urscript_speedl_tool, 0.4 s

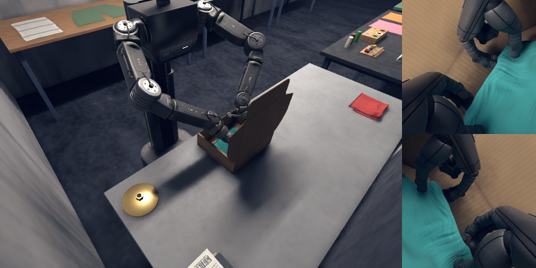R 179 769 634, 25 93 -28, 90 -33 -29, 21, tips 12 23 104, 20 58 106, 5 56 105, -8 33 54, -18 34 48. L 253 770 701, 25 93 -28, -21 33 92, 21, tips 13 -22 104, 20 -56 105, 5 -56 105, -8 -34 54, -18 -32 49. Base. Camera 796, 1 71 70, 100 -1 0

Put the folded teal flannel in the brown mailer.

speedl(in_tool([-0.006, 0.012, -0.048, 0.00, 0.00, 0.00]), a=5) # right
rq_move(183) # right
set_thumb([0.000, 0.000, 0.000]) # right
set_index([0.000, -0.002, -0.001]) # right
set_middle([0.000, 0.000, 0.000]) # right
set_ring([0.000, 0.000, 0.000]) # right
set_little([0.003, -0.003, 0.006]) # right
speedl(in_tool([-0.006, -0.011, -0.048, 0.00, 0.00, 0.00]), a=5) # left
rq_move(184) # left
set_thumb([0.000, 0.000, 0.000]) # left
set_index([0.000, 0.004, -0.001]) # left
set_middle([0.000, 0.000, 0.000]) # left
set_ring([0.000, 0.001, 0.002]) # left
set_little([0.000, 0.000, 0.000]) # left
set_base([0.000, 0.000, 0.000])
